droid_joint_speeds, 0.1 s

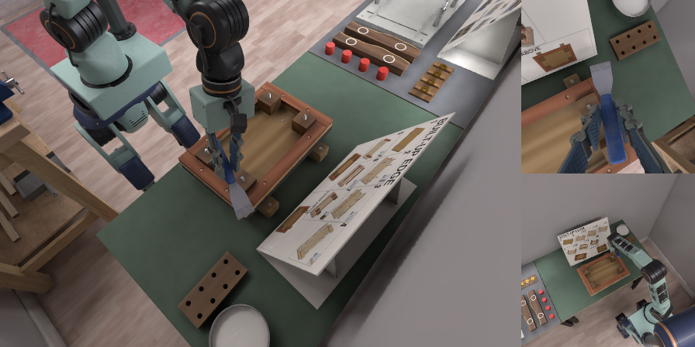R joints -16 25 -14 97 -10 55 21, 548 -23 196, 9 -24 -97, -22 -95 22, 25. Torso joints 389. Base. Camera 821 -193 706, -35 34 -87, 76 65 -5

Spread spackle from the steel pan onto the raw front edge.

[0.56, 0.30, 0.05, -0.42, 0.33, -0.05, -0.56, 1.00, 0.000, 0.000, 0.000, 0.00]
